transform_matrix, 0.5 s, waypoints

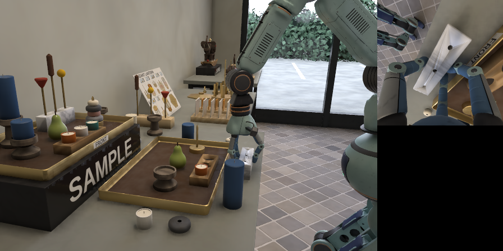R 351 229 38, -10 -2 -99, 97 22 -10, 32, tips 0 -34 147, 11 16 142, -10 16 141. Base. Camera 74 1124 428, 45 -84 -29, -88 -47 1
matrix: -0.226 0.969 -0.100 0.351 0.974 0.224 -0.025 0.229 -0.001 -0.103 -0.995 0.038; gripper: 0.032; thumb: 0.000 -0.034 0.147; index: 0.011 0.016 0.142; middle: -0.010 0.016 0.141
base: 0.000 0.000 0.000

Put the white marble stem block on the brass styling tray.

matrix: -0.189 0.977 -0.102 0.354 0.982 0.188 -0.022 0.205 -0.002 -0.104 -0.995 0.092; gripper: 0.017; thumb: 0.000 -0.004 0.135; index: -0.003 -0.002 0.130; middle: 0.003 -0.002 0.131
